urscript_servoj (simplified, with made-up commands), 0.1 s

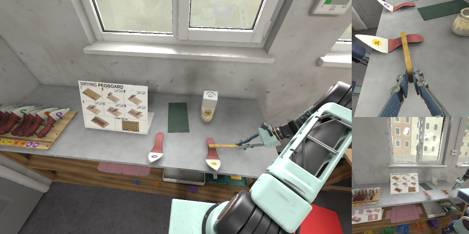R joints 42 66 1 82 33 69 19, 445 -176 44, 0 70 -71, 99 9 8, 13. Torso joints 408. Base. Head 6 49. Camera -2 143 761, 66 7 -75, 10 -99 0
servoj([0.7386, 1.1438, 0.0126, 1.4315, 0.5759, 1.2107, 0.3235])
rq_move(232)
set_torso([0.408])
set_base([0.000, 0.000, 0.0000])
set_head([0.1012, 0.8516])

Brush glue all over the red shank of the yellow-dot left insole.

servoj([0.7616, 1.1790, -0.0056, 1.3334, 0.5540, 1.2712, 0.3320])
rq_move(238)
set_base([0.000, 0.000, 0.0001])
set_head([0.0982, 0.8502])
